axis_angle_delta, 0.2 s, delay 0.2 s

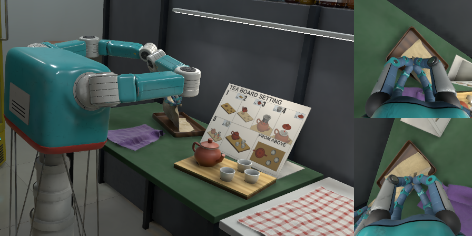R 543 -48 146, 47 -15 -87, -83 27 -49, 6, tips 0 -9 120, 8 0 120, 0 10 120, -8 0 119. L 622 132 144, 46 -15 -88, 84 -26 48, 4, tips 0 10 121, 8 0 120, 0 -7 120, -8 0 119. Base. Camera -584 -1384 628, 62 73 -30, 78 -62 9

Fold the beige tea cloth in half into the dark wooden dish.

right position: 3.3 -1.0 3.7; rotation: -0.28 -0.96 0.00 7.6; gripper: 0.0; thumb: 0.0 0.9 -0.6; index: -1.6 0.0 -0.9; middle: 0.0 -1.6 -1.0; ring: 1.3 0.0 -0.8
left position: 3.1 -1.0 3.8; rotation: -0.28 -0.96 0.00 7.5; gripper: 0.0; thumb: 0.0 -1.2 -0.7; index: -1.5 0.0 -0.9; middle: 0.0 1.5 -0.9; ring: 1.2 0.0 -0.8
base: 0.0 0.0 0.0
